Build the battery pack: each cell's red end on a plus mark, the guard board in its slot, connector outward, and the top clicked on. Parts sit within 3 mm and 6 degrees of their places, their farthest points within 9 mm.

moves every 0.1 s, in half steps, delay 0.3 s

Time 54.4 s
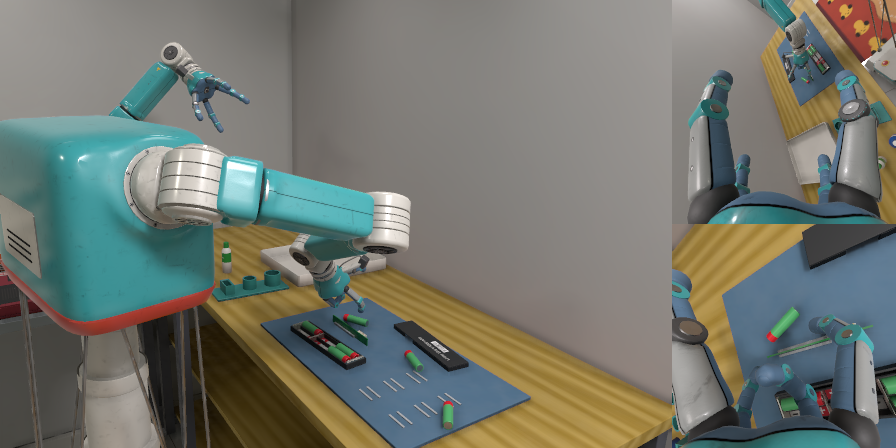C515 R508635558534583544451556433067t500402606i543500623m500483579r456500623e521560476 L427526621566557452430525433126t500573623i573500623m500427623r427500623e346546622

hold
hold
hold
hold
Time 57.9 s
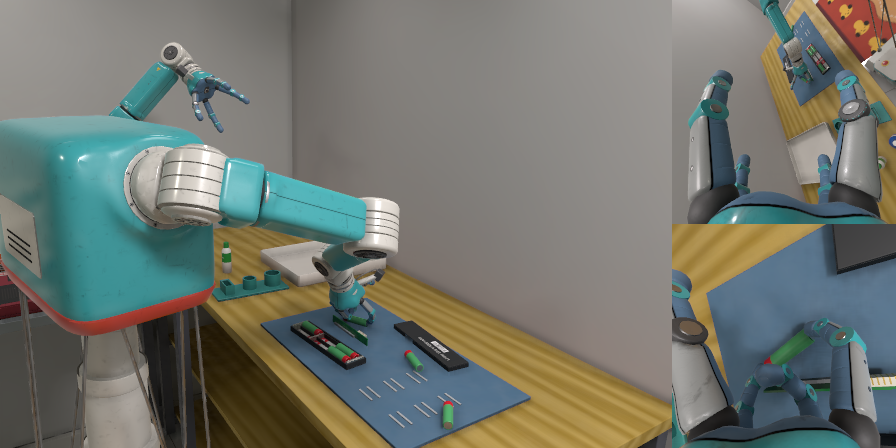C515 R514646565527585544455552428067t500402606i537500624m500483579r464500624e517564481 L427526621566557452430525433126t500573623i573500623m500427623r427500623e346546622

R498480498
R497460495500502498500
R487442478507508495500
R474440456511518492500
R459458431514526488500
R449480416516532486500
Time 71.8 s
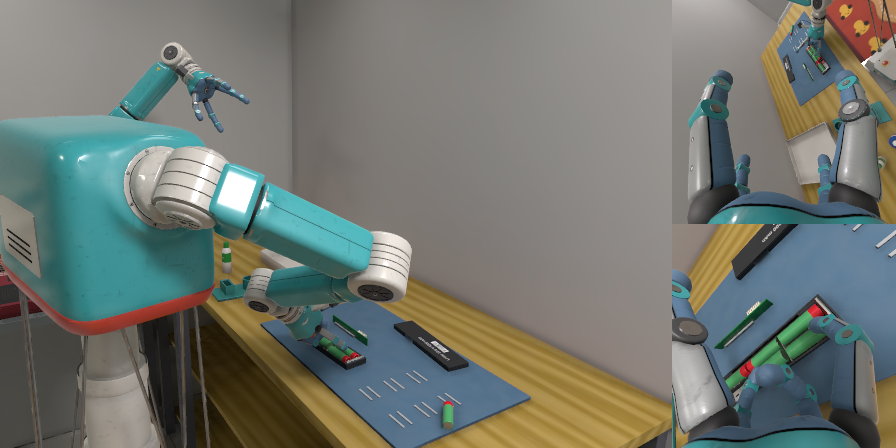C515 R499641524560569541447573456067t500402606i543500623m500483579r457500623e520575462 L427526621566557452430525433126t500573623i573500623m500427623r427500623e346546622

Rr498500502
hold
hold
R501494496r496500502
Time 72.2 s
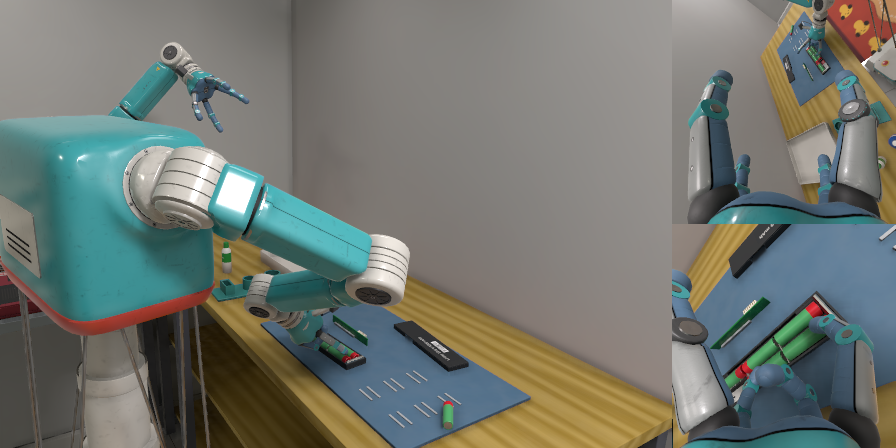C515 R499643525560568542447573458067t500402606i543500623m500483579r459500622e519576462 L427526621566557452430525433126t500573623i573500623m500427623r427500623e346546622

R503476494496502499500r495500502
R514446484498510500500r495500501
R529428466500518500500r500500499
R551444441500528500500r502500499
R570470423500534500500r503500499
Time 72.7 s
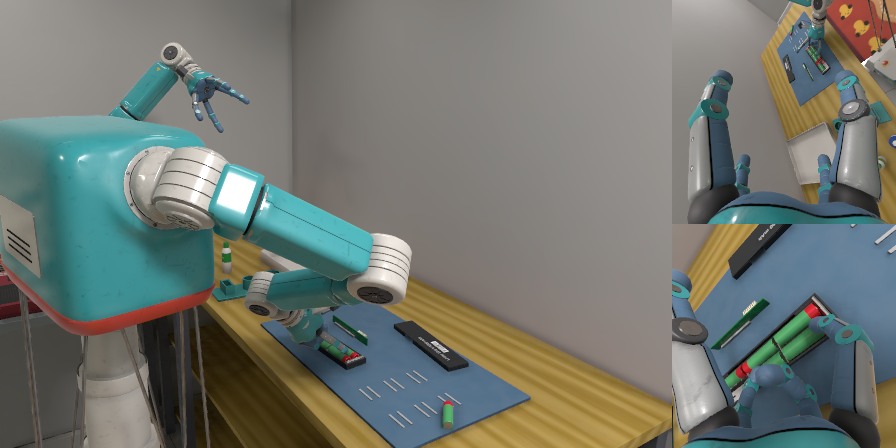C515 R500640524560569540446572457067t500402606i543500623m500483579r455500625e521574460 L427526621566557452430525433126t500573623i573500623m500427623r427500623e346546622

R577488416502538500500r502500499e518470430
R577496416502540500500
R577498416502540500500
R579498416502540498500
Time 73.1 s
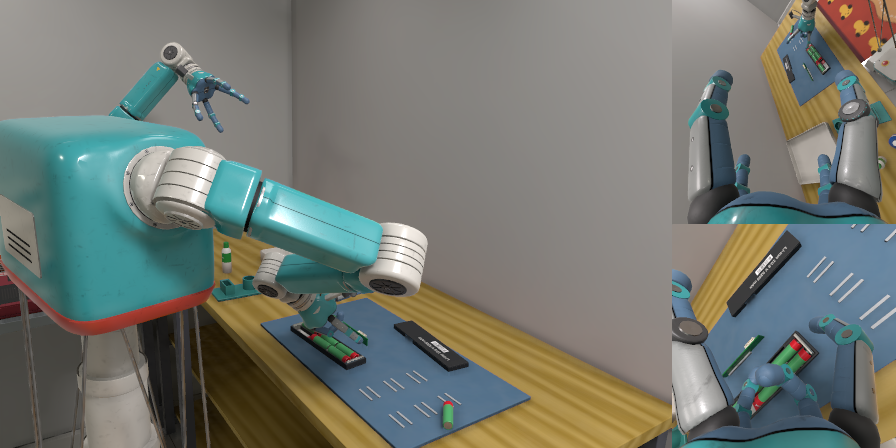C515 R512630510567569527438572470067t500402606i543500623m500483579r456500624e526566448 L427526621566557452430525433126t500573623i573500623m500427623r427500623e346546622

R579498416502540498500
R577502416502540500500
R576510418502536500500
R574520422502530500500
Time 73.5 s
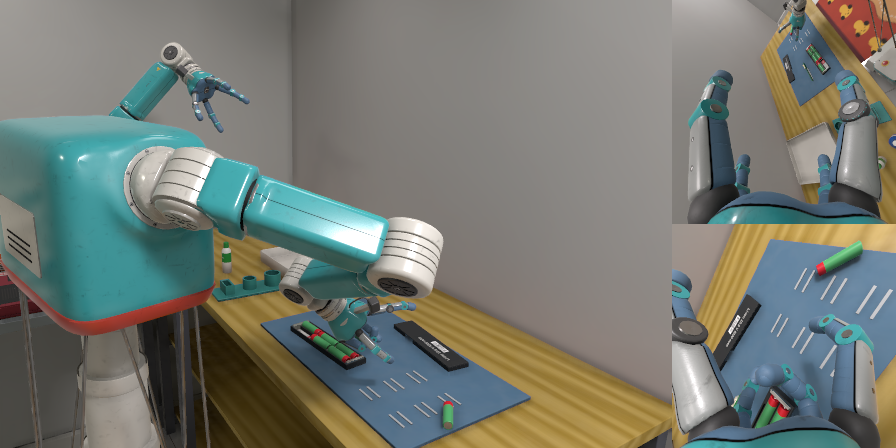C515 R527630494572569509432573488067t500402606i543500623m500483579r457500623e527562436 L427526621566557452430525433126t500573623i573500623m500427623r427500623e346546622

R557524440500522500500
R534524460500514500500
R515514482
hold
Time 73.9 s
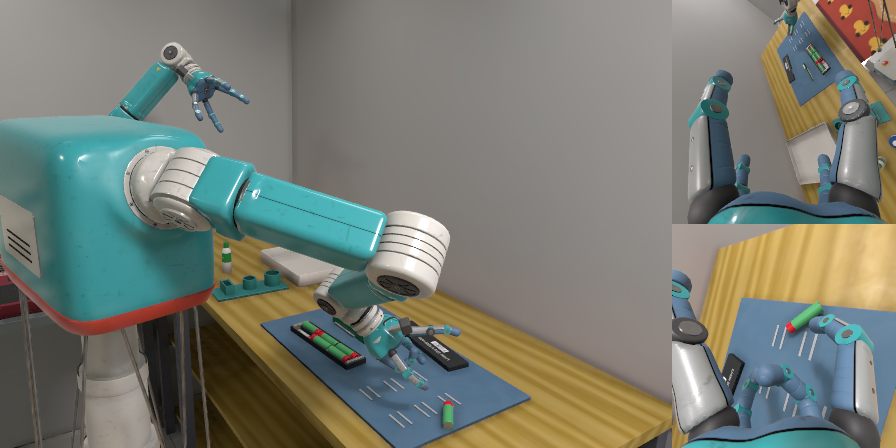C515 R543633476572569491432573508067t500402606i543500623m500483579r457500623e526556424 L427526621566557452430525433126t500573623i573500623m500427623r427500623e346546622

hold
hold
hold
hold
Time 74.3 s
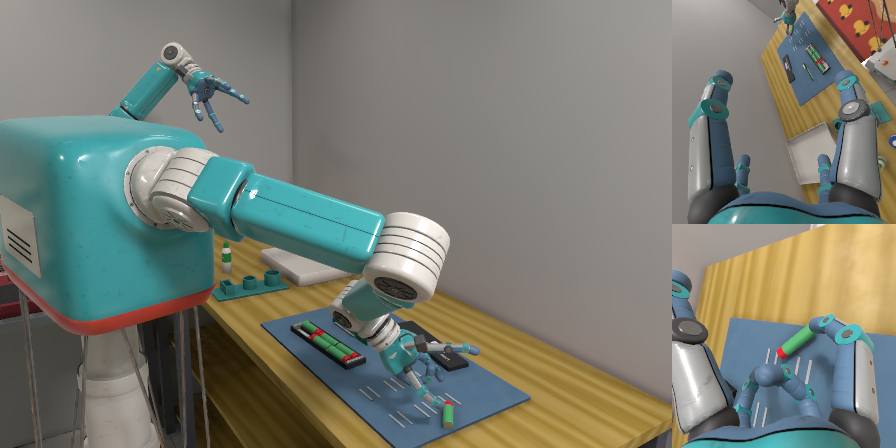C515 R548636470571569486432573512067t500402606i543500623m500483579r457500623e525557421 L427526621566557452430525433126t500573623i573500623m500427623r427500623e346546622

R498498502
hold
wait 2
R502506498
R507518497500502500500
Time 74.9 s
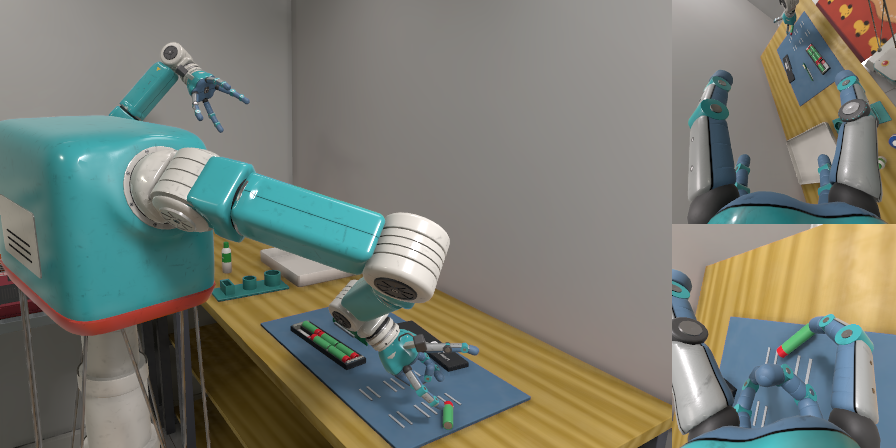C515 R548636471571569487432573512067t500402606i543500623m500483579r457500623e525557421 L427526621566557452430525433126t500573623i573500623m500427623r427500623e346546622

R511532495
R513542494
R511536495500500498500
R508524497e500512512
R502512498
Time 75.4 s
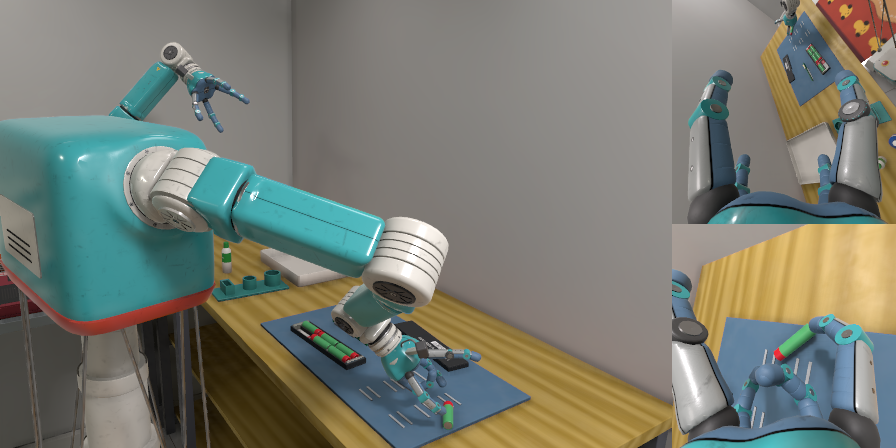C515 R550642470571569486432573512067t500402606i543500623m500483579r457500623e524561423 L427526621566557452430525433126t500573623i573500623m500427623r427500623e346546622

hold
hold
hold
R500496498
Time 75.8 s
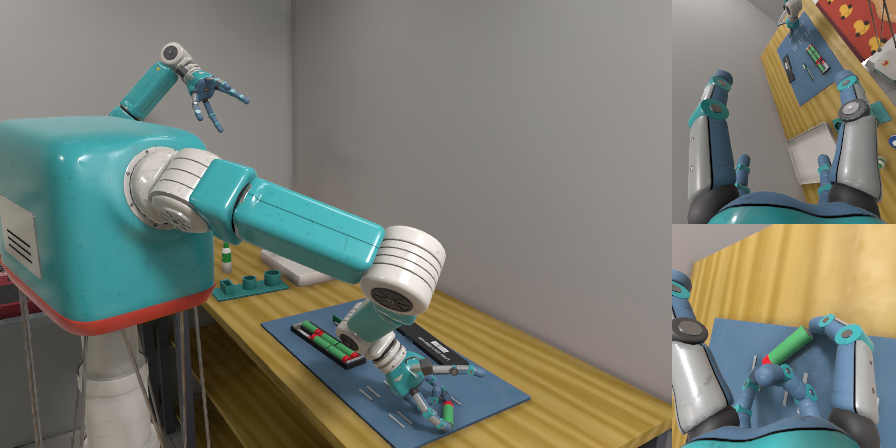C515 R551647470572568486433573512067t500402606i543500623m500483579r457500623e524562424 L427526621566557452430525433126t500573623i573500623m500427623r427500623e346546622

hold
R500496498
R500496498
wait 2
Ri490500500r510500500
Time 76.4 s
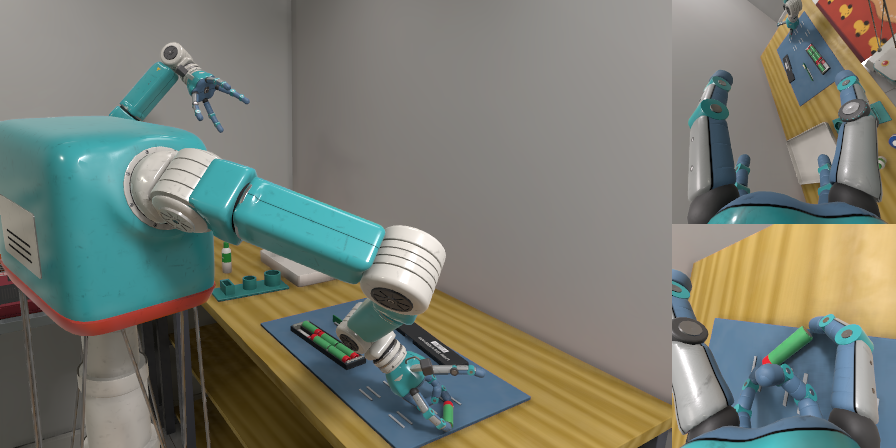C515 R551647470572568486433573512067t500402606i543500623m500483579r457500623e524562424 L427526621566557452430525433126t500573623i573500623m500427623r427500623e346546622

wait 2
Ri493500499r506500500
Ri489500498r510500499
Ri487500497r512500498
Ri486500497r514500497
hold
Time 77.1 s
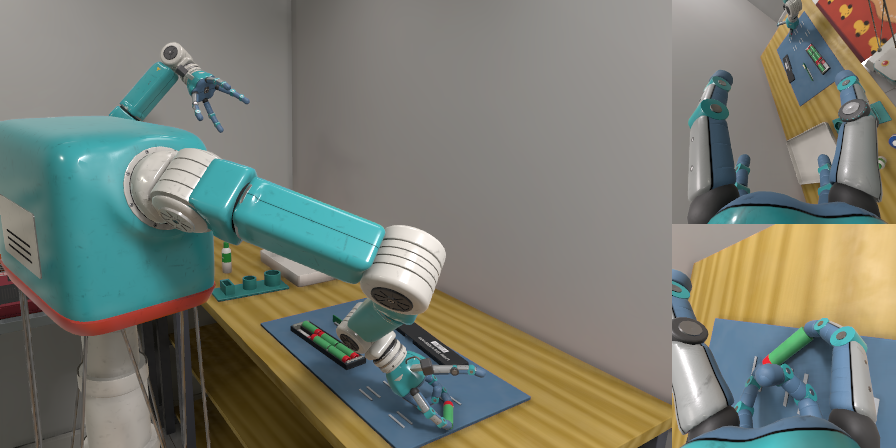C515 R551646470572568486433573512067t500402606i537500624m500483579r463500624e524562424 L427526621566557452430525433126t500573623i573500623m500427623r427500623e346546622

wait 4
R498500500
hold
hold
hold
R498482498
R498460500500504502500
